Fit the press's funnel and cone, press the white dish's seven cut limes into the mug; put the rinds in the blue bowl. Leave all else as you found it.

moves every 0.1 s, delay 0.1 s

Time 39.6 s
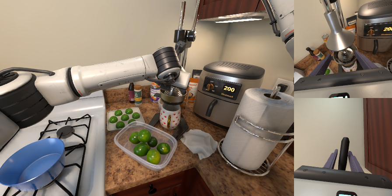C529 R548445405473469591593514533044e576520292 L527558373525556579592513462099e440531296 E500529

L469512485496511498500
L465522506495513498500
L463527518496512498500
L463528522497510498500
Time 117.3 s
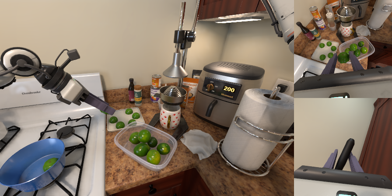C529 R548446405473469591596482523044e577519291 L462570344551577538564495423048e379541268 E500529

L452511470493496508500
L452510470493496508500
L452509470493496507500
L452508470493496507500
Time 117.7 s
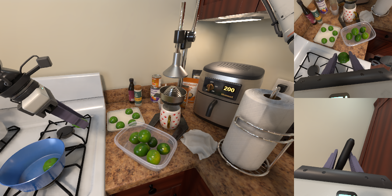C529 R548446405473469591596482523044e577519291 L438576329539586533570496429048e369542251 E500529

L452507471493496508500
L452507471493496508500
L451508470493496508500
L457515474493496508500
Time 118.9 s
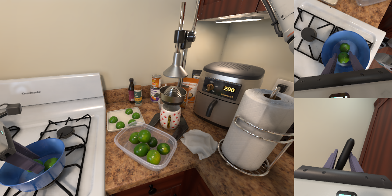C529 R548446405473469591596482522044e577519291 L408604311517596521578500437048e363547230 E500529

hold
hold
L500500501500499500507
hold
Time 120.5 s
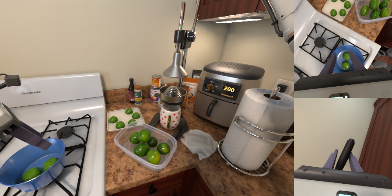C529 R548446405473469591596482522044e577519291 L415585322517593531584503445055e365544238 E500529

L533506545506493498500
L533507544507493498500
L534508543507494497500
L534508543507494497500e520501534
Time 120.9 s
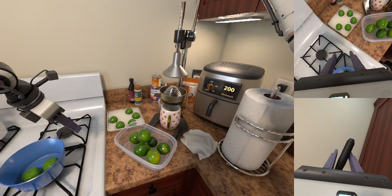C529 R548446405473469591596482522044e577519291 L429587342516590541589505455055e371543255 E500529

L533509544507493497500e523500534
L533509544507493497500
L533510543508493498500
L533510543508492498500
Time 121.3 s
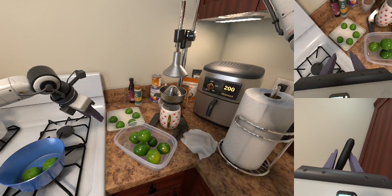C529 R548445405473469591596482522044e577519291 L444590361515585551593505464055e381543271 E500529

L532511544508492497500
L531513544508492497500
L529515544509491497500
L528516545510491497500
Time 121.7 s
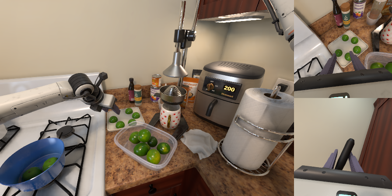C529 R548445405473469591596482522044e577518291 L458595380511578562597505477055e396546284 E500529

L526518544511490496500
L522521544511489496500e540516516
L516522540510490497500
L511520532509491498500
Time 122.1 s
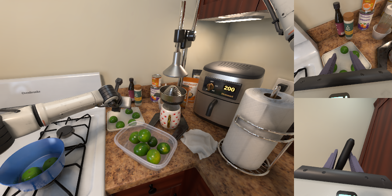C529 R548445405473469591596482522044e577519291 L469603399504568574600502493055e413552293 E500529

L505515520507494498500
L501508508504497499500
L499503502
hold
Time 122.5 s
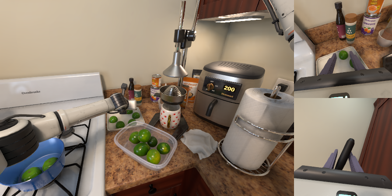C529 R548445405473469591596482522044e577519291 L471608407500562579600500500055e424557295 E500529

hold
L499508506500500500505
L498515513
L500517515
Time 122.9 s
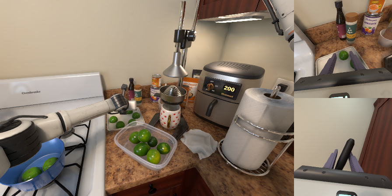C529 R548445405473469591596482522044e577519291 L471610409500561579600500501055e425558296 E500529

L500516514
L500513512
L500510510
L500506506
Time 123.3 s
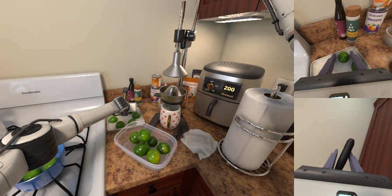C529 R548445405473469591596482522044e577519291 L471616414500562579600500500060e434562296 E500529

hold
hold
L500500500500500500497
hold
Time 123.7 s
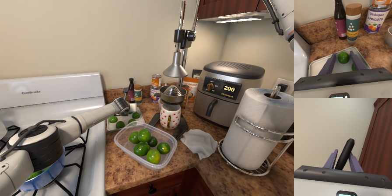C529 R548445405473469591596482522044e577519291 L471617415500561579600500500060e437563296 E500529

hold
L500499499500500500497
hold
L499500500500500500497
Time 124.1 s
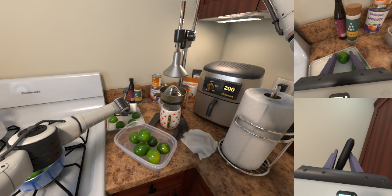C529 R548445405473469591596482522044e577519291 L471617415500562579600500500054e437562296 E500529

hold
L500500500500500500497
hold
L500500500500500500497
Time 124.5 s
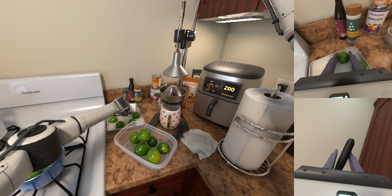C529 R548445405473469591596482522044e577519291 L470617415500562579600500500048e437563296 E500529

hold
hold
L500500500500500500497
hold
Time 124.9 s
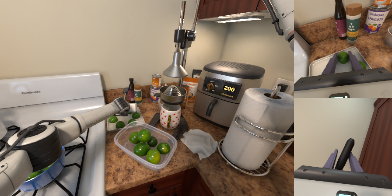C529 R548445405473469591596482522044e577519291 L470617415500562579600500500046e437563296 E500529

L500497500
L501485498500501500500
L502471495500503500500
L504464494501508499500
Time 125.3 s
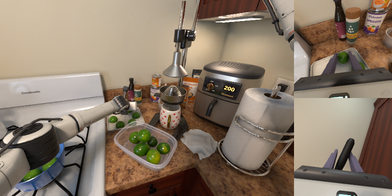C529 R548445405473469591596482522044e577519291 L471613415501561579600500499045e435561296 E500529

L509464493503514498500
L513466491503517498500
L517467488503518498500
L520467483503518498500
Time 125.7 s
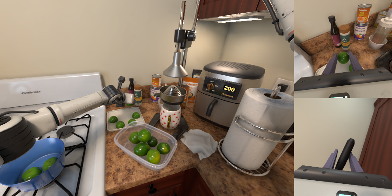C529 R548445405473469591596482523044e577519291 L475597411519558579598498478045e422555295 E500529

L522468479503518498500
L525468476503519497500
L527467472503519497500e481489493
L528466469503518498500
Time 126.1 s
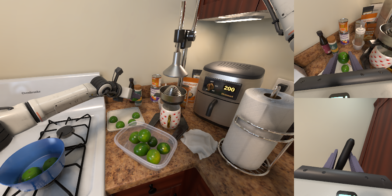C529 R548445405473469591596482523044e577519291 L485583401542553573588496452045e412552293 E500529

L528467467503518498500
L529468466504518497500
L529468465504518497500
L530469466504518497500
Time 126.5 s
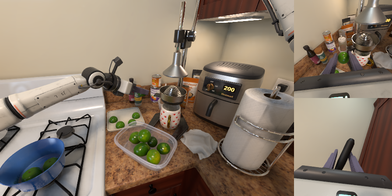C529 R548445405473469591596482522044e577519291 L498569386562548562571497430045e406548290 E500529

L530471471504518497500
L534477480504517497500
L537483491504515496500
L539492504502510498500
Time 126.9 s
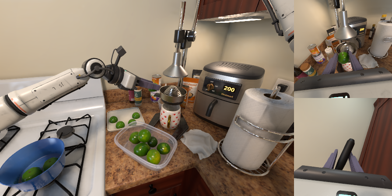C529 R548445405473469591596482522044e577519291 L512557375579541546551499414045e408549291 E500529

L538499514501504499500
L535502517
L529503516
L523503513
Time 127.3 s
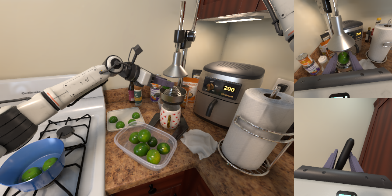C529 R548445405473469591596482522044e577519291 L528556381582539541545500411045e425549296 E500529

L516503509
L508502505
hold
hold
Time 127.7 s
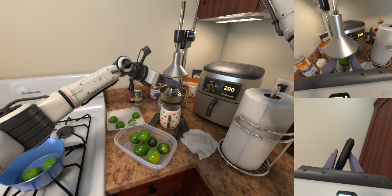C529 R548445405473469591596482522044e577519291 L534557384582539541545500411045e435549298 E500529

hold
L500500500500500500519
hold
hold
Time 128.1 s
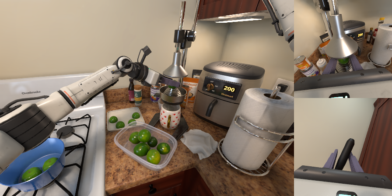C529 R548445405473469591596482522044e577519291 L534557384582539542545500411048e435549298 E500529

hold
L499500499
L490499495
L479498490
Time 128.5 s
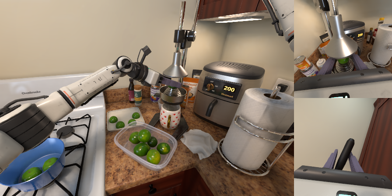C529 R548445405473469591596482522044e577519291 L534557383582539542545500411064e434549298 E500529

L470499486
L467500483
L469501484
L475501487
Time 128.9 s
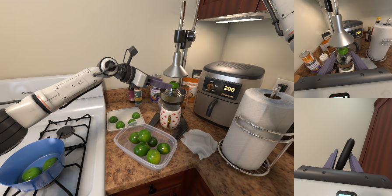C529 R548445405473469591596482523044e577519291 L521557377582539542546500411064e420550295 E500529

L487501493
hold
hold
L500500500
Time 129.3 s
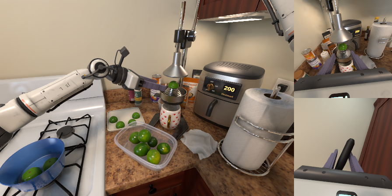C529 R548445405473469591596482522044e577519291 L516557375582539542545500411064e412552292 E500529

R498500498500500499500
R491499487500500495500
R483499476500500491500
R474500465500500488500
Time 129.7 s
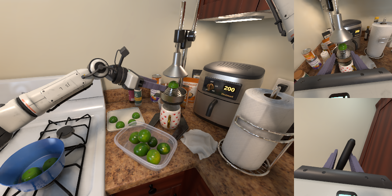C529 R546445402471471591595477522045e578520291 L516557374582539542545500411064e412552292 E500529

R468503458501500485500
R466508456501499483500
R467514457501499483500
R468519459502499482500
